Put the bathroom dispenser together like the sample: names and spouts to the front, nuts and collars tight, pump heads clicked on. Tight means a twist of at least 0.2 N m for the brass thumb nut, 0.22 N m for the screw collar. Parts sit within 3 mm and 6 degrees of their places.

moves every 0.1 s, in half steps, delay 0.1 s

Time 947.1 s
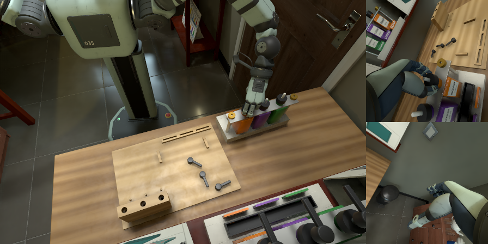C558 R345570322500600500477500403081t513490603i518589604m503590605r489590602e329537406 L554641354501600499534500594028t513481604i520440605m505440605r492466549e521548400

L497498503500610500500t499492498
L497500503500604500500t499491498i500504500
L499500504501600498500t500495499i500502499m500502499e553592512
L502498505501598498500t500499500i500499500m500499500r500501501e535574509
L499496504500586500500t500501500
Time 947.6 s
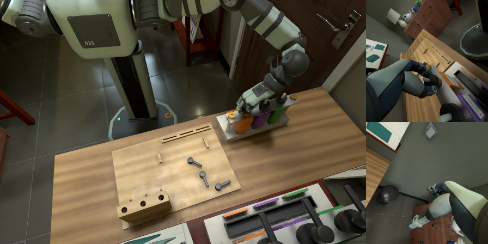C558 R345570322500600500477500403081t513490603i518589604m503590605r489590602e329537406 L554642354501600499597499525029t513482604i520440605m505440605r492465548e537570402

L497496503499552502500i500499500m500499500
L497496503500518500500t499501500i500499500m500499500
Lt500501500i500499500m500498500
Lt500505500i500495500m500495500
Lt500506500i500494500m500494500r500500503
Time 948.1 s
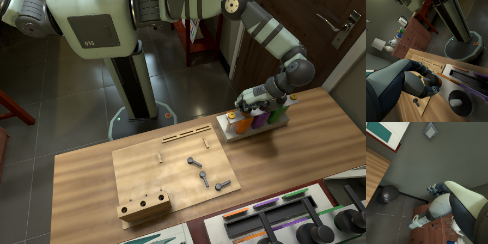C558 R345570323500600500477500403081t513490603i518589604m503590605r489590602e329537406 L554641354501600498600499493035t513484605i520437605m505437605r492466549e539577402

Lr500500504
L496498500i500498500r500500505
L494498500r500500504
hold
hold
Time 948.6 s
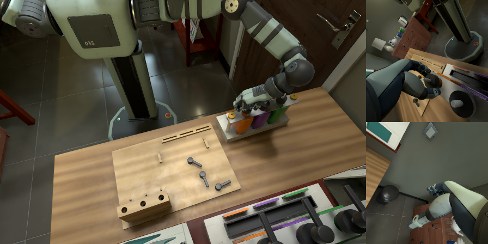C558 R345570322500600500477500403081t513490603i518589604m503590605r489590602e329537406 L554641354501600499600499493044t513489605i520432605m505432605r492466555e539577402

hold
L497498501500456500500
L496498499500412500500
L496496500499390502500e466410510
L497496503499386502500
L499496504500384500500
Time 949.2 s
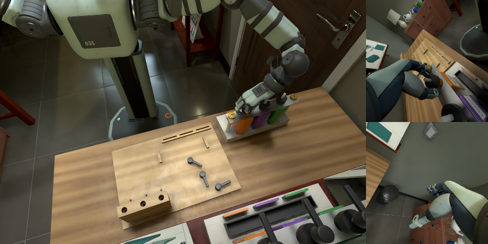C558 R345570323500600500477500403081t513490603i518589604m503590605r489590602e329537406 L554641353500600499586500551044t513489605i520432605m505432605r492466555e533561404

L501498503501386498500
L502500501501386498500
L499500502501386498500
L499498502499386497500
L497498501499386497500t499498500i500501500m500501500
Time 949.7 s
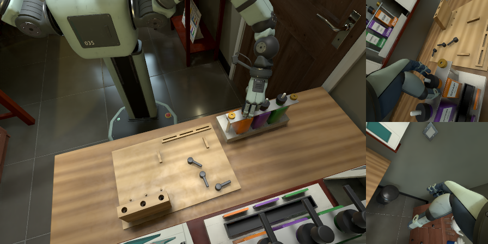C558 R345570322500600500477500403081t513490603i518589604m503590605r489590602e329537406 L554642354500600500509500600044t513489605i520432605m505432605r492466555e520545404

L497500501500388500500t499495500i500505500m500505500
L497500501500390500500t500492500i500508500m500508500
L498500499501390498500t500490500i500510500m500510500
L498500499499392497500t500497500i500501500m500501500
L497500501498452499500t500494499i500502499m500502499r500500499
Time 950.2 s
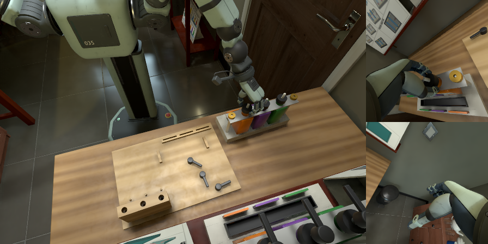C558 R345570322500600500477500403081t513490603i518589604m503590605r489590602e329537406 L554641354500600500416500554029t512482605i520440606m505439606r492466555e493540388

L497500501500538500500t502490498i499503499m500504498r500500497
L500500504501592503500i499504499
L503500503499608502500t501490498i499507499m500508498
L502498501499612502500t500491498r500500498
L501498498500616500500m500506499r500500498
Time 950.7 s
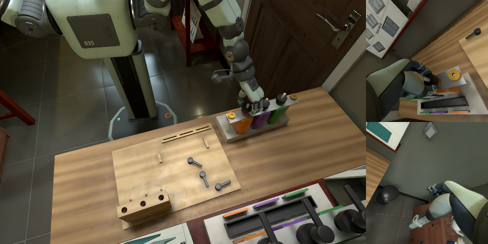C558 R345569323500600500478500403081t513490603i518589604m503590605r489590602e329537406 L554642354500600500449500586028t514480604i520440605m505439605r492466552e509539400

L499498497498616499500t499490498r500500498
L499498502498616499500
L499498504498616499500i500505499r500500498
L499498502500616500500
L497498501500616500500
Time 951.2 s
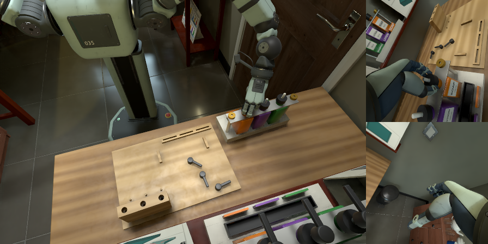C558 R345570323500600500477500403081t513490603i518589604m503590605r489590602e329537406 L554641354501600499548500588028t513481605i520441605m505440605r492466549e528554404

L496498500499616502500t499489497r500499499
L497498503500614500500t499494499i499502500m500502499
L499498504500610500500t500499500i500499500m500499500r500500501e535590492
L499496504500570500500t501500500i500499500m500499500r500501501
L495496502500486500500t500501500i500499500m500499500
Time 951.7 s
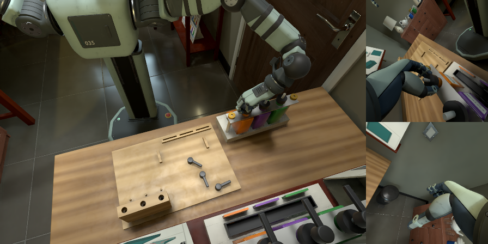C558 R345570322500600500477500403081t513490603i518589604m503590605r489590602e329537406 L554642354501600499600500507030t514482605i520440605m505439605r492466549e539575403

L493498502500420500500i500499500m500499500
L495496502499390502500t499501500i500498500m500498500
L497496503500384500500t500505500i500495500m500495500
L499498502500382500500t500507500i500494500m500494500r500500503
L499498502500384500500t500505500r500500504
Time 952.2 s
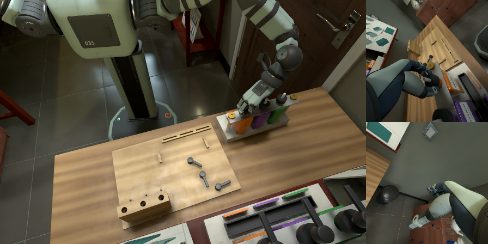C558 R345570323500600500477500403081t513490603i518589604m503590605r489590602e329537406 L554642354500600499575500566035t513485605i520437605m505437605r492466549e532559404

L499498502500384500500r500500505
L499498502501386498500
L499498502501386498500r500500502
L497500501501386498500t500496500i500503500m501503500r500500501
L497500501501390498500t500492500i500507500m501507500r500500501
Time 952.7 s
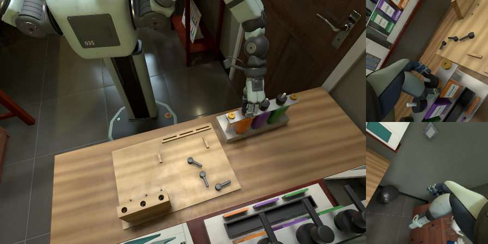C558 R345570323500600500477500403081t513490603i518589604m503590605r489590602e329537406 L554642354500600500470500596044t513489605i520433605m505432605r492466555e510540401

L497500501501392498500t499489500i500510500m500510500
L498500499499390497500t499495500i500505500m500505500
L498500499499400497500t500496500i499500500m500500499
L497500501498438499500t501497499i499502499m500503499
Lt501493498i499505499m500505498r500500498
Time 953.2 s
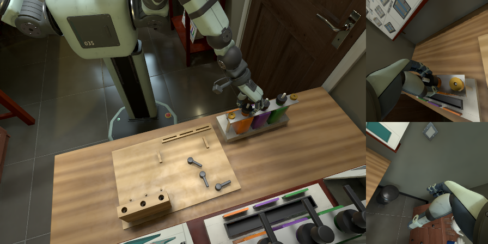C558 R345570322500600500477500403081t513490603i518589604m503590605r489590602e329537406 L553642354501600500406501534030t512481605i520439606m506438605r492466555e490541386

L500500504500496500500t501489497i499507499m499508498
Lr500500497
hold
L501498503500510500500r500500498
L500498504501548503500r500500498
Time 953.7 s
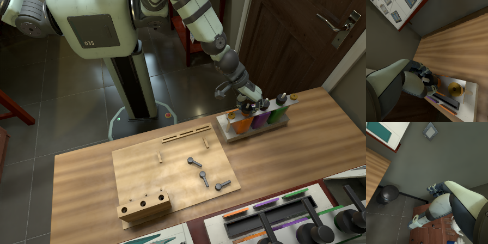C558 R345570322500600500477500403081t513490603i518589604m503590605r489590602e329537406 L553642353501600500405501531027t513480604i520441605m505439605r492466552e490541386

L500498504501586503500r500500498
L500498504499606502500t499491498i500505499r500500498e589492564
L500498504497610501500t498490498i500506499r500500498
L501498503498614499500r500499498
L500498500498616499500
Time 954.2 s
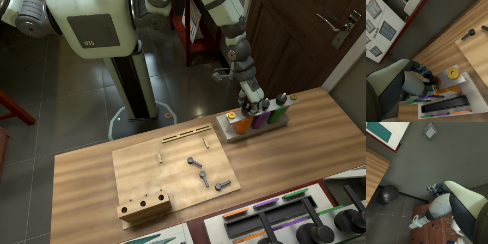C558 R345570323500600500477500403081t513490603i518589604m503590605r489590602e329537406 L554642354500600500447500585027t514480604i520441605m505439605r492466550e506539398

L500496500500618500500r500499499
L499496502500618500500
L499498502497616501500
L497498501497616501500m501506499r500499499
L497498501500616500500
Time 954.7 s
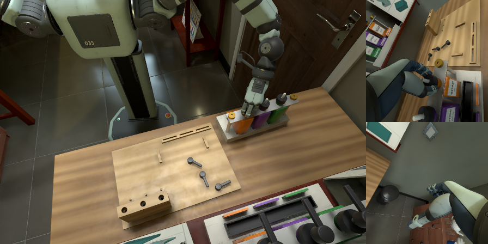C558 R345570322500600500477500403081t513490603i518589604m503590605r489590602e329537406 L554642354501600499555500584027t513481604i520442605m505440605r492465548e529555404

L497498501500616500500t499492498i499503499m500504499
L499498502500612500500t500496499i500501499m499501499e548598497
L501498503498604499500t500499500i500499500m499499500r500501501
L497494501500538500500t500501500i500499500m500499500
L494496500500454500500i500499500m500499500
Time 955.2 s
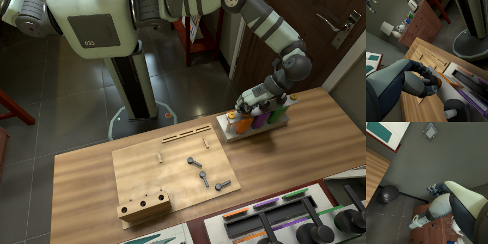C558 R345570322500600500477500403081t513490603i518589604m503590605r489590602e329537406 L554642354501600499600499507029t513481604i520441605m505439605r492464547e539574403

L491496501500402500500t499501500i500499500m500499500e472418511
L495496502499386502500t500502500i500497500m500497500e455406506
L499496504500384500500t500505500i500493500m500494500r500500502
L499498502500384500500t501506500i500493500m500494500r500501504
L500500500501384498500t500504500m500497500r500501505
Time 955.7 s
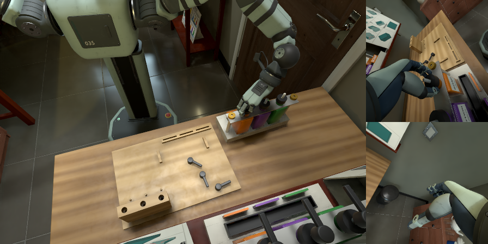C558 R345570323500600500477500403081t513490603i518589604m503590605r489590602e329537406 L554642354500600500561500579039t512487605i520435605m505434605r492465549e527553404

L501500503501386498500r500501505
L499498504501386498500
L497498503498386499500t500498500i500501500m501501500r500500502
L497498501498388499500t500494500i500504500m501504500
L498500499501390498500t500491500i500508500m500508500
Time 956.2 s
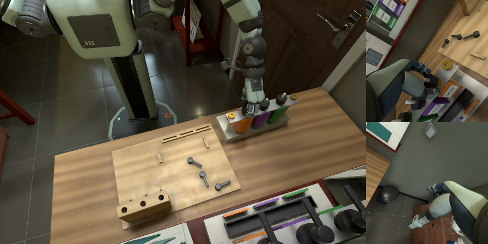C558 R345570323500600500477500403081t513490603i518589604m503590605r489590602e329537406 L554642354500600500463500593043t512489605i520433605m505433605r492467555e509540400

L498500499501390498500t500489500i500510500m500510500
L498500499501390498500t500496500i500505500m500506500
L497500501500436500500t500500499i500501500m500502499
L497500501500522500500t501496499i499502499m500503498
L500500504499584502500t502490498i499504499m500505498r500500498
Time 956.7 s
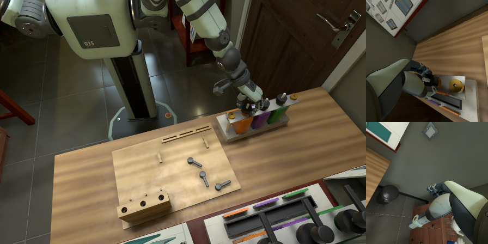C558 R345570322500600500477500403081t513490603i518589604m503590605r489590602e329537406 L553642354500600500410500543030t512482604i521440606m505438606r492466555e494539389

L502500505499608502500t502488498i499506499m500507498
L501500503499612502500t501490498r500500497
L500498500500614500500t499491498
L499498497498614499500r500500498
L500498500498616499500r500500498
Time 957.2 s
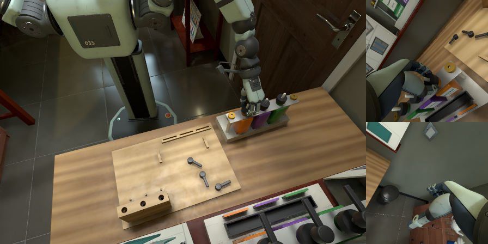C558 R345570323500600500477500403081t513490603i518589604m503590605r489590602e329537406 L554642354500600500473500596028t514480604i520440605m505439605r492466552e513541402

L499498502500616500500t499490498r500500498
L497498501500616500500
L497498501499616502500r500500498
L496498500499616502500
L497498503500614500500t499493498i500502499m500503499
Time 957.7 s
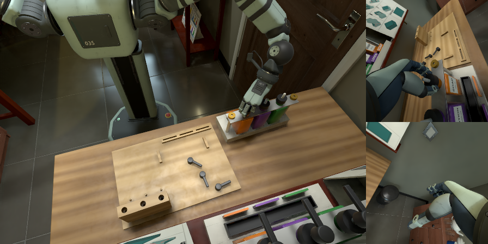C558 R345570323500600500477500403081t513490603i518589604m503590605r489590602e329537406 L554642354500600499577500564028t513481605i520441605m505440605r492466549e534563404

L497498503499610497500t500498500i500500499m500500499r500500501e541590492
L499496504500596500500t500499500i500499500m500499500
L497494503499556502500t500501500i500499500m500499500
Lm500499501
L497498503500502500500t499501500i500498500m500499500
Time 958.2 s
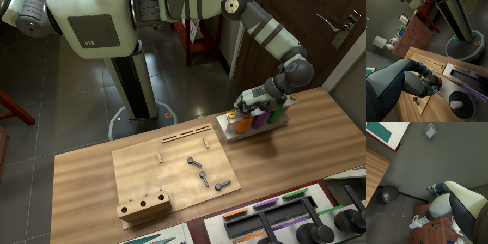C558 R345570322500600500477500403081t513490603i518589604m503590605r489590602e329537406 L554642354500600498600500493031t514483605i520440605m505439605r492466550e539577402

Lt499504500i500496500m500496500
L497498503t499507500i500493501m500494500r500500502
Lt499505500i500494500m500495500r500500504
Lr500500504
L497498503500498500500t500501500r500500503
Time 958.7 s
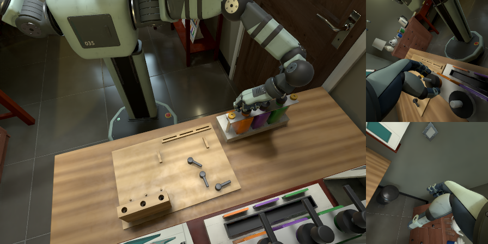C558 R345570322500600500477500403081t513490603i518589604m503590605r489590602e329537406 L554642354500600498600500493043t513488605i520433605m505433606r492466553e539577402

L497498501501464498500r500500502
L496500500500422500500
L496498500500396500500e470414510
L497496503499388502500
L499496502500384500500
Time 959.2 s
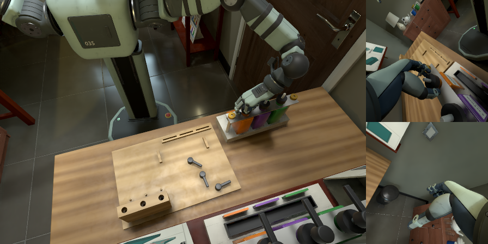C558 R345570323500600500477500403081t513490603i518589604m503590605r489590602e329537406 L554642353500600499588500547044t513489605i520432605m505432605r492466555e534562404

L501498503500384500500
L501498503501386498500
L499500502501386498500
L499500502501386498500
L497498501499386497500t500499500i500501500m500501500
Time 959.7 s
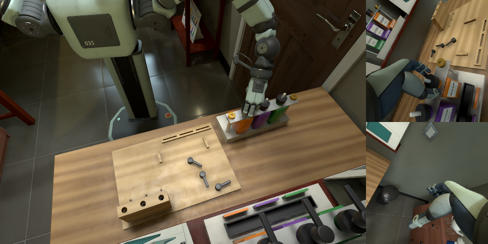C558 R345570323500600500477500403081t513490603i518589604m503590605r489590602e329537406 L554642354500600500503500600044t513489605i520432605m505432605r492466555e517544404

L497498501499388497500t500496500i500504500m500505500
L497500501500390500500t500492500i500508500m500508500
L497500501500392500500t500490500i500510500m500510500
L498500499501392498500t500496500i500505500m500506500
Li499500500m500500499
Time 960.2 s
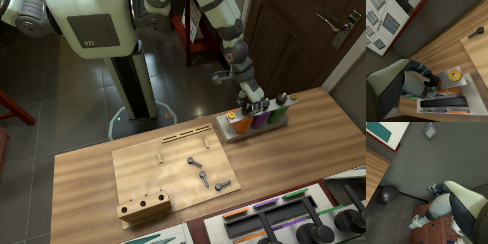C558 R345570322500600500477500403081t513490603i518589604m503590605r489590602e329537406 L554642354500600500424500565031t513482605i520439605m505439606r492466555e499539393

L497500501500520500500t501497499i499501500m500503499
L500500504499584502500t501491498i499503499m500505498r500499498
L502500505499608502500t501489497i500506499m500508498r500500497
L501500503499612502500t499490498
L500498500500614500500t498490498i499506499r500500498
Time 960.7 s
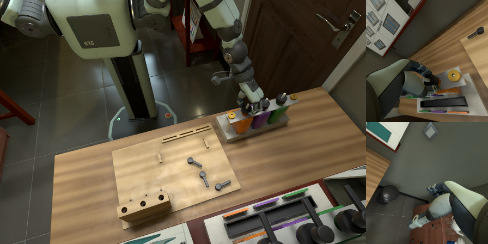C558 R345570323500600500477500403081t513490603i518589604m503590605r489590602e329537406 L554642354500600500437500578028t514480604i520440605m505439605r492466554e504539397

L499498497498616499500i499506499r500500498
L498498499497616501500r500500498
L499498502499618502500
L501498503500618500500r500500498
L499498502500616500500
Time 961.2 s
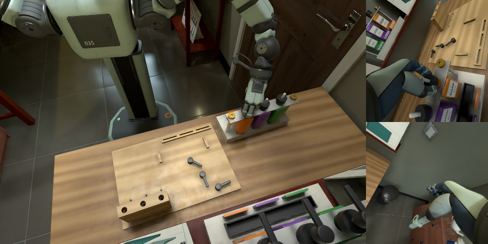C558 R345570323500600500477500403081t513490603i518589604m503590605r489590602e329537406 L554642354501600500545500590028t513481604i520441605m505440605r492466550e528553404

L497498501500614500500
L497498501500616500500t499493499i500503500m500504499
L499498502498614499500t500499500i500501500m500501500r500500501e540596492
L500496504498578499500t500499500i500499500m500499500
L495496502499494502500t499500500i500499500m500499500
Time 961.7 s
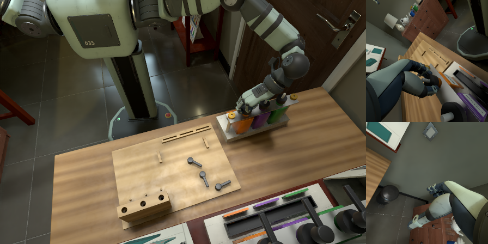C558 R345570322500600500477500403081t513490603i518589604m503590605r489590602e329537406 L554642354501600498600499509029t514482605i520441606m505440606r492466549e539575402

L492498499501422503500t499500500i500499500m500499500
L493498502502390501500t499501500i500498500m500498500
L497496503500384500500t500504500i500495500m500496500
L499496502500384500500t501507500i500493500m500493500r500500502
L499498502500384500500t501507499r500500504
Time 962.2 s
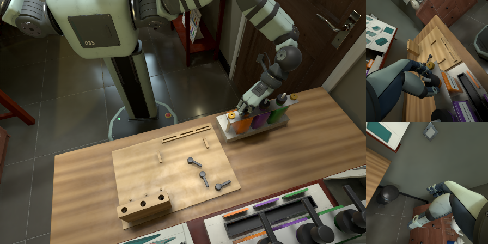C558 R345570323500600500477500403081t513490603i518589604m503590605r489590602e329537406 L554642354500600499568500573036t513485605i520437606m505436606r492466550e529555404

L501500503501384498500t500503500r500500504
L499500502501386498500r500500503
L497498501501386498500m500500499r500500502
L497498501499388497500t500496500i500503500m500504500
L497498501499390497500t500493500i500507500m500507500
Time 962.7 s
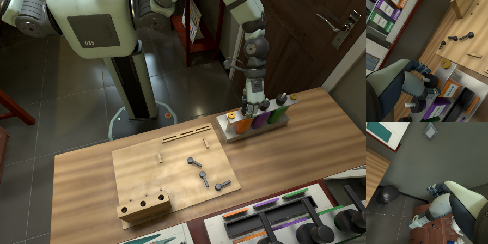C558 R345570323500600500477500403081t513490603i518589604m503590605r489590602e329537406 L554642354500600500471500596045t513490605i520432605m505432605r492466555e510540400

L497500501500390500500t500490500i500510500m500510500
L498500499500390500500t500498500i500501500m500501500
L500500500501400498500t500495499i500502499m500503499r500500499
L499500502499436497500t500492498i499503499m500505498r500500497
Lt500490498i499505499m500506498
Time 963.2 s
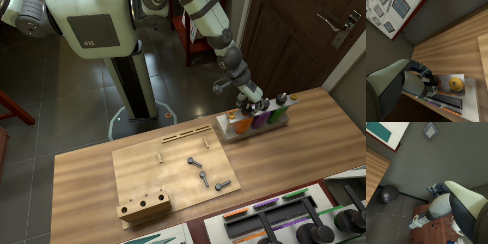C558 R345570322500600500477500403081t513490603i518589604m503590605r489590602e329537406 L554642354500600500406500534030t513482605i520439605m505438605r492466555e490541385

Lt501490498i499506499m500507498
Lr500500498
L499498502502510501500r500500498
L499498502502548501500r500500498
L499498504499586502500t500494499i500504500m499505499r500500498
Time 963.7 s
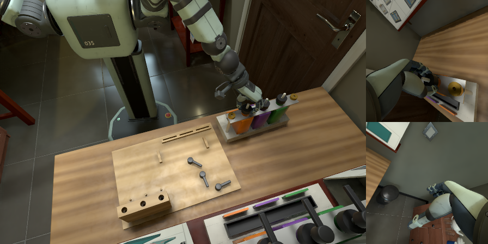C558 R345570323500600500477500403081t513490603i518589604m503590605r489590602e329537406 L554643354501600500405501533028t513480604i520440605m506439605r492466551e490541385

L500498504499604502500r500500498
L501500503499610502500t500492498i500505499m500505499r500499498
L501500503500614500500t499490498m500506499
L499498502498616499500r500499499
L500498500498618499500r500499499
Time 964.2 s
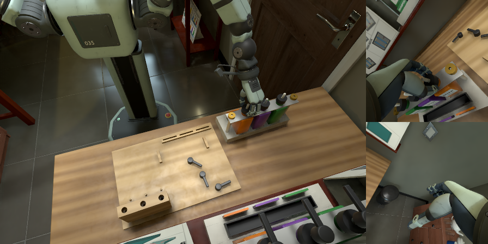C558 R345570323500600500477500403081t513490603i518589604m503590605r489590602e329537406 L554643354501600500475500597028t514481604i520441605m505440605r492465548e516542403

L500498500500618500500
L499498502500616500500
L497498501499614502500
L497498503499616502500
L497498503500616500500t499491498i499504499m500504498r500499499
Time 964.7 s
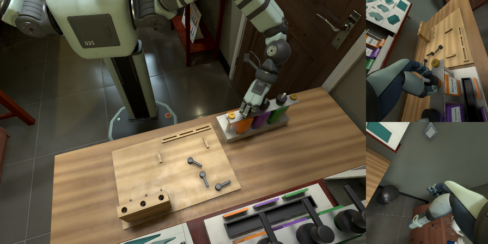C558 R345570323500600500477500403081t513490603i518589604m503590605r489590602e329537406 L554643354500600499571500570028t514481604i520441605m505440606r492464547e533561404

L499498504501614498500t500496500i500501500m500501500r500499500e545598494
L499496504500602500500t500499500i500499500m500499500r500501500
L499496504500530500500t500501500i500499500r500501501e509524499
L495498502500444500500i500499500m500499500
L493496502500398500500t499501500i500499500m500499500
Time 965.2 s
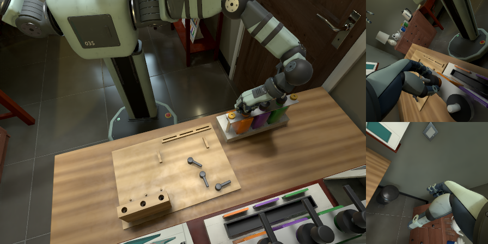C558 R345570322500600500477500403081t513490603i518589604m503590605r489590602e329537406 L554643354501600499599499513030t514483605i520440605m505439606r492465548e538571403

L497496503500384500500t500502500i500497500m500497500
L499498504500384500500t500506500i500494500m500493500r500500502
L499498502500384500500t500506499i500494500r500501504
L499498502500384500500t500504499r500501505
L499498502501386498500t500501500r500501504
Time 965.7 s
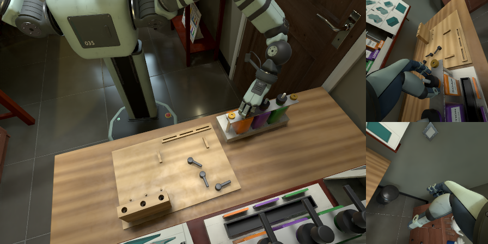C558 R345570323500600500477500403081t513490603i518589604m503590605r489590602e329537406 L554643354500600500540500592043t513489604i520434605m505433606r492465551e524549404

L499498502501386498500r500501504
L497498501499386497500t500497500i500501500m500502499
L497498501498388499500t500494500i500505500m500506499
L497500501500388500500t500491500i500508500m500509500
L498500499500390500500t500490500i500510500m500510500
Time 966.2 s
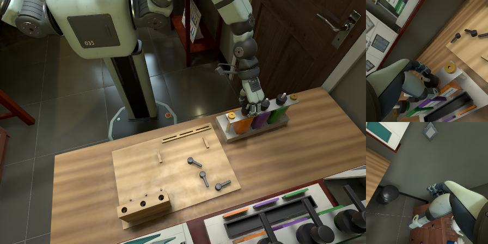C558 R345570323500600500477500403081t513490603i518589604m503590605r489590602e329537406 L554643354500600500450500587040t513487604i520434605m505434605r492467555e508540398

L498500499501392498500t500497500i500501500m500501500
L497500501501452498500t500495499i499501500m500502499r500500498
L499502504500538500500t501492498i499502499m500503498e522500510
L502500505499592502500r500500497e567496538
L502500505499610502500t501491498i499507499m500508498
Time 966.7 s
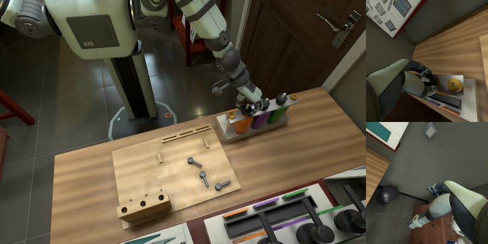C558 R344570322500600500477500403081t513490603i518589604m503590605r489590602e329537406 L553643354500600500419500559028t514480604i520439605m505438605r492467554e498540391

L502500501500614500500t499491498r500500498
L501498498500616500500r500500498
L500498500499618502500r500500498
L500498500497618501500t498490498i500505499m500506499r500500498
L499498502497616501500
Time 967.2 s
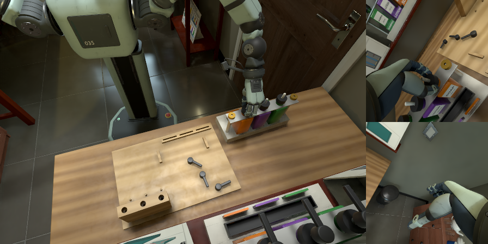C558 R345570322500600500477500403081t513490603i518589604m503590605r489590602e329537406 L554643354500600500508500600028t514480604i520441605m505439605r492467550e521548402

L499498502500616500500r500499498
L497498501500616500500
L497498501499616502500
L497500503500614500500t499494499i500502500m500502499e557600507
L499498504498608499500t500499500i500499500m500499500r500501501
